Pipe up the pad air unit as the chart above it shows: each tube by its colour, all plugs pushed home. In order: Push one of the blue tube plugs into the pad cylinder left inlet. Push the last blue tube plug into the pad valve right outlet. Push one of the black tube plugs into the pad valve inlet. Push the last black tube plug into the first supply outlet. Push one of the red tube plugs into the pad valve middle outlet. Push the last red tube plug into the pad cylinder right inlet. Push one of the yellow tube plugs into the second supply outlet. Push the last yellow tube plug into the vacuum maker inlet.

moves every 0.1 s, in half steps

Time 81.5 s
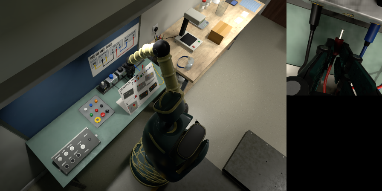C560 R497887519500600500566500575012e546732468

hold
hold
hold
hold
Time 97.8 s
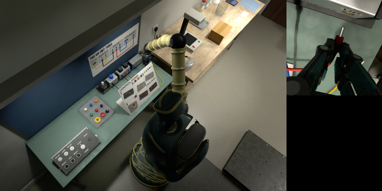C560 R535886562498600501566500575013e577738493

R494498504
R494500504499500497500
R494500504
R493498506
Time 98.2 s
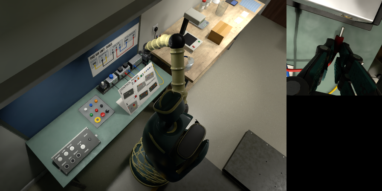C560 R534886563499600501566500575013e576738493

R493496506
R493498506
R491500507
R491500507
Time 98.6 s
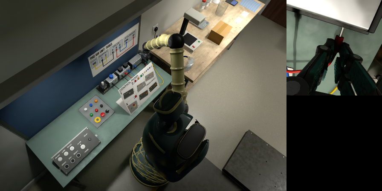C560 R532886565499600501566500575013e575739494

R492500505
R493498506
R493498508
R491500507
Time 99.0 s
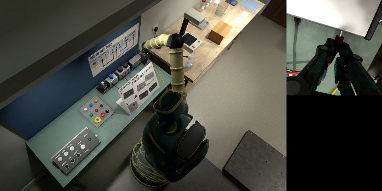C560 R531886566499600501566500575013e574740495

R491500507
R490500509
R488500510
R490500509
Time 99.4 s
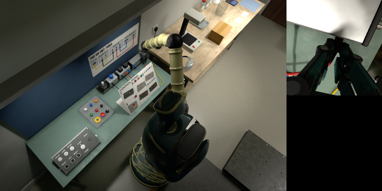C560 R529886567500600500566500575013e573741495

R488500510
R485500511
R484500513
R484500513
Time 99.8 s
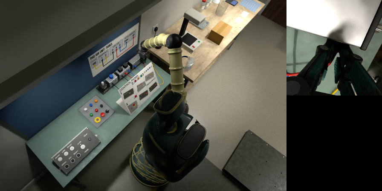C560 R528886568500600500566500575013e571742496

R500500500500500500500
R500500500502500501500
hold
hold
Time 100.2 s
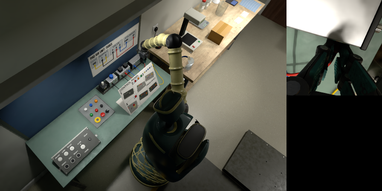C560 R528886568500600500566500575013e571742496

R496500500
R497500501
R499500502501500503500
R500500500
R501500498
R499500497502500501500
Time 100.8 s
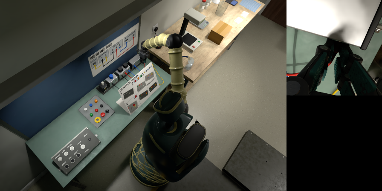C560 R528886568499600500566500575013e572741496

R501500498
hold
hold
R501500498500500500529
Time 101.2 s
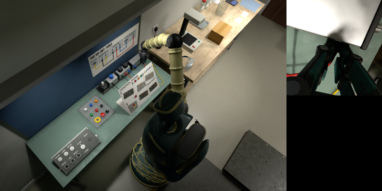C560 R528886568499600501566500575013e573741496

hold
hold
R498498499
R498498499
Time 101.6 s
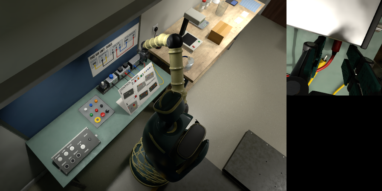C560 R529886568499600501566500575042e573741496

hold
R501496498
R503492499
R507482498
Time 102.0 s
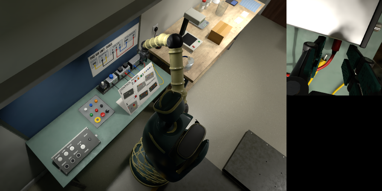C560 R529885568499600501566500575042e573741495

R515468495
R530458494498506499500
R556458493498514499500
R576470492501522498500
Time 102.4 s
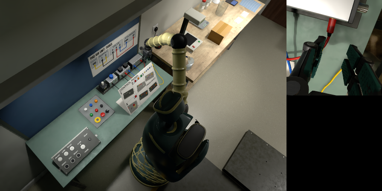C560 R538877567499600501571500570042e579736491

R592490490499532497500
R589506491498536499500
R577518493498534499500
R560520495499528497500
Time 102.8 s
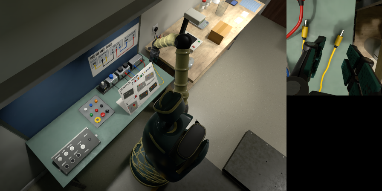C560 R556879565499600500586501550042e585733488

R536514496499518497500
R516508497501508498500
R507504498
hold
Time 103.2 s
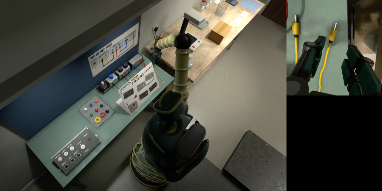C560 R559881565500600500589500545042e585733488

R498498499500500500500
R498498499
R499504497500500500488
R497516497
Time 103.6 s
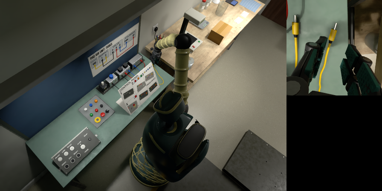C560 R559881565500600500589500545030e584733488

R493532497500502500500
R491552496
R491560496500502500500
R495554496500502500500
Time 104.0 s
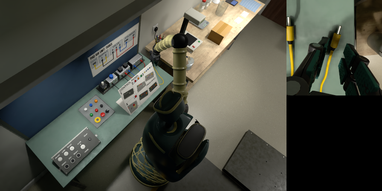C560 R557893564500600500590500544030e581738494

R497538497
R499522497
R498510499
hold
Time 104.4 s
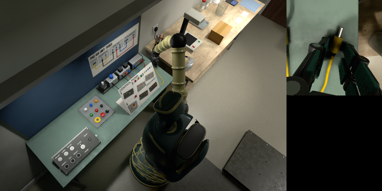C560 R557897564500600500590500544030e579741497

hold
hold
R501498498500500500470
hold
hold
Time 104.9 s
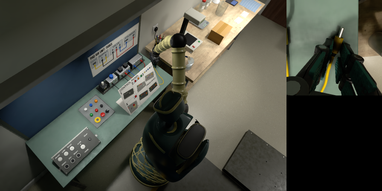C560 R557897564500600500590500544013e579741497

hold
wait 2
R498498499
R498492499
R501476498
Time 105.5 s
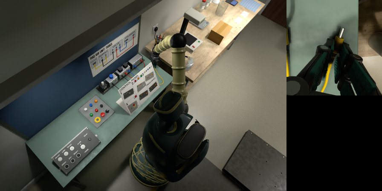C560 R557897564500600500590500544013e579741497

R504452500
R506426500
R508398501
R508382501
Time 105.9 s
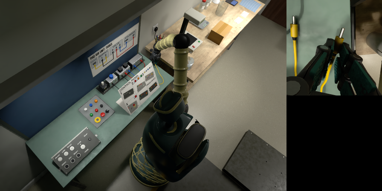C560 R558885564500600500590500544013e583733488

R508372501
R507370503
R502368505
R497368507
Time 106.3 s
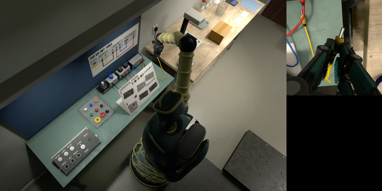C560 R560854565500600500590500544013e589723473

R494368511e476472438
R489366511e423476433
R483366511e404484436
R479368511e415492449
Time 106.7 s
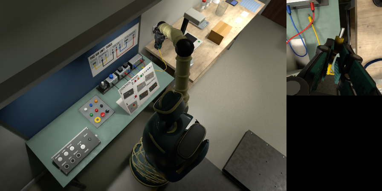C560 R558825568500600500590500543013e578718459

R482370514e449496466
R480370518e451502477
R474372518e454504485
R459370512500500500500e471504491
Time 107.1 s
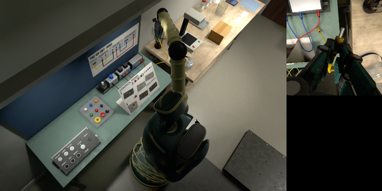C560 R554797571500600500590500543013e567718453

R450370507502498501500e485502494
R442376500503494503500e487502495
R429390490503492503500
R417410477504488501500
